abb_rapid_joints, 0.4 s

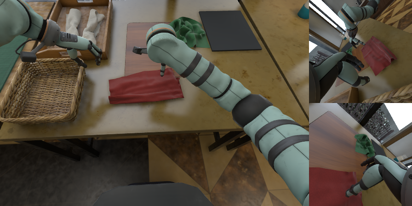R joints 66 21 -39 91 63 -138 129, 606 -79 47, 1 0 -100, 87 -50 1, 53, tips 13 -5 105, 14 85 105, 5 36 70. L joints 69 66 -45 95 126 -73 -18, 565 180 112, 2 -8 -100, -26 96 -9, 28, tips 13 -19 104, 18 -60 105, 3 -59 105. Torso joints 143. Base. Head -3 46. Camera 207 -3 482, 48 -4 -88, -5 -100 1
T_ROB_R: MoveAbsJ [66.4,21.0,-39.1,90.8,63.4,-137.6,129.0], vmax, fine, tool0;
T_ROB_R: g_MoveTo 53.4;
T_ROB_R: Set_thumb [12.6,-5.3,104.7];
T_ROB_R: Set_index [13.7,85.4,105.0];
T_ROB_R: Set_middle [5.0,36.0,69.9];
T_ROB_L: MoveAbsJ [69.1,65.8,-45.4,95.1,126.0,-73.1,-18.3], vmax, fine, tool0;
T_ROB_L: g_MoveTo 28.2;
T_ROB_L: Set_thumb [12.7,-18.9,104.3];
T_ROB_L: Set_index [18.0,-60.0,105.4];
T_ROB_L: Set_middle [3.3,-59.4,105.1];
Set_torso [143.0];
Set_base [0.0,0.0,0.0];
Set_head [-3.0,45.9];

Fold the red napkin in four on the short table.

T_ROB_R: g_MoveTo 60.2;
T_ROB_R: Set_thumb [12.6,-10.2,103.4];
T_ROB_R: Set_index [13.1,89.3,104.1];
T_ROB_R: Set_middle [5.1,36.7,62.2];
T_ROB_L: g_MoveTo 29.1;
T_ROB_L: Set_thumb [12.9,-18.8,104.3];
T_ROB_L: Set_index [18.0,-60.3,105.4];
T_ROB_L: Set_middle [3.3,-59.1,105.1];
Set_base [-0.1,0.0,0.0];
